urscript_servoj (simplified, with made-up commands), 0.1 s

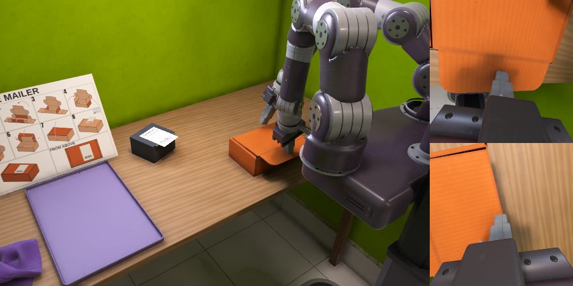R joints -11 49 22 85 -122 -21 49, 516 -30 109, 16 34 -93, 99 -5 15, 0. L joints -25 17 60 98 -45 -17 72, 345 8 99, 18 -31 -93, 0 -95 31, 0. Torso joints 778. Base. Camera -339 771 790, 68 -47 -56, -55 -83 2
right: servoj([-0.1983, 0.8490, 0.3762, 1.4785, -2.1315, -0.3598, 0.8521])
right: rq_move(255)
left: servoj([-0.4301, 0.3013, 1.0398, 1.7123, -0.7818, -0.2970, 1.2506])
left: rq_move(255)
set_torso([0.778])
set_base([0.000, 0.000, 0.0000])

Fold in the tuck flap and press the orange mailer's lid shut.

right: servoj([-0.1880, 0.8841, 0.3906, 1.4452, -2.1066, -0.3640, 0.8184])
left: servoj([-0.4322, 0.2929, 1.0535, 1.7118, -0.7697, -0.3013, 1.2402])
set_base([0.000, 0.000, -0.0001])
